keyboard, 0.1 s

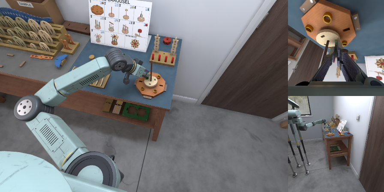R 17 612 499, 50 79 35, -71 15 69, 4. Base. Camera 1541, 0 86 51, 100 0 0

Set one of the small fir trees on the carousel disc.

> a1 f3 w1 k1 l1 x4
